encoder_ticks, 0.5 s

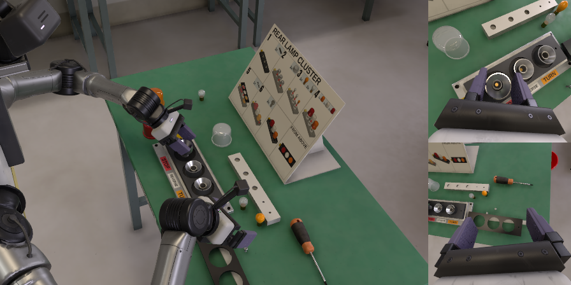R joints 50 69 -35 129 -119 75 38, 499 -327 1056, 70 16 -70, 23 -97 0, 94. L joints 54 39 -63 112 -134 61 27, 557 93 897, 54 -45 -71, -64 -77 0, 47. Torso joints 278. Base. Camera 169 -932 1979, 30 65 -70, 91 -41 1
2612,2838,1652,3514,699,2898,2485,94,2662,2492,1327,3327,520,2742,2359,47,278,0,0,2048

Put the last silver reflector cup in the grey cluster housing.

2612,2838,1652,3514,699,2898,2485,94,2656,2492,1325,3323,515,2734,2356,37,278,0,0,2048
